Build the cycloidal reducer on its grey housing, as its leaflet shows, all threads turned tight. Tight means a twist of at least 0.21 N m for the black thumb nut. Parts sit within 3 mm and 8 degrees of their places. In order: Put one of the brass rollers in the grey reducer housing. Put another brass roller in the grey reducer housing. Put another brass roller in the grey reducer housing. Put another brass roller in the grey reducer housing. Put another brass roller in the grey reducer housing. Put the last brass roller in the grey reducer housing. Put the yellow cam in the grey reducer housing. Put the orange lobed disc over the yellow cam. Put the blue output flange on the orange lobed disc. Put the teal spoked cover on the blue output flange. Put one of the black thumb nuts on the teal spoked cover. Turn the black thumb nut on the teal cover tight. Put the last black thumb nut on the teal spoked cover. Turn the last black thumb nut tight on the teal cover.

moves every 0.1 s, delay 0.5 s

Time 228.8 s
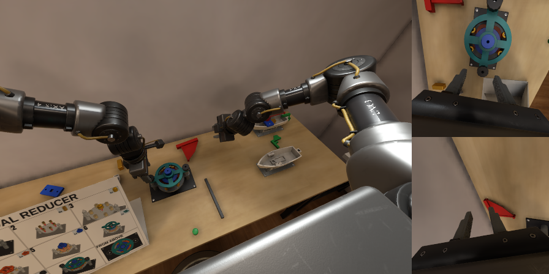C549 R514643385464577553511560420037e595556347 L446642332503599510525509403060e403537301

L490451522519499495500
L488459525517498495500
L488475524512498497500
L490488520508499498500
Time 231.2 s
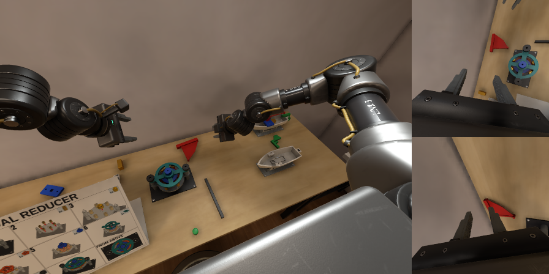C548 R514643385464577553511560421037e595556347 L440601349517577561531555422060e379518280

done
